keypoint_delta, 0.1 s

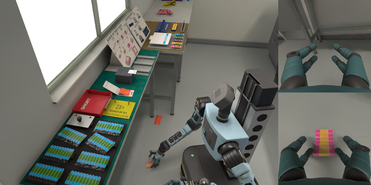R 65 1630 1141, -48 88 -6, -12 0 99, 93, tips 19 -54 132, 19 55 131, -19 38 132, -19 -41 132. L 130 1256 669, -95 30 -3, 2 17 98, 40, tips 19 28 131, 19 -28 131, -19 -28 131, -19 28 131. Base. Camera 1675, -2 60 80, 100 3 0

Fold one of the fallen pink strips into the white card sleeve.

R521466503466476490465477499t500500500i500500500m500496500r500503500 L500500500501500500501500500t500501500i500500500m500500500r500500500 B500500500
